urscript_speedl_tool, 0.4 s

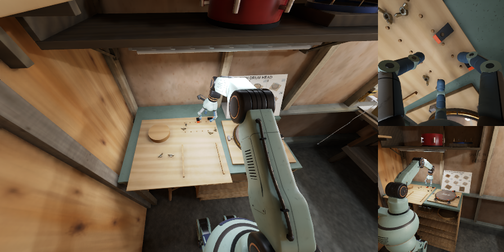R 116 626 608, -17 98 -2, 90 17 40, 68, tips 0 -42 147, 36 21 147, -36 21 147. Base. Head -5 50. Camera 708, 0 77 64, 100 0 0

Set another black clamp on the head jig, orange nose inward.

speedl(in_tool([0.110, -0.087, 0.060, 0.06, 0.00, 0.73]), a=5)
rq_move(133)
set_thumb([0.000, 0.000, 0.000])
set_index([0.000, 0.000, 0.000])
set_middle([0.000, 0.000, 0.000])
set_base([0.000, 0.000, 0.000])
set_head([0.00, 0.00])
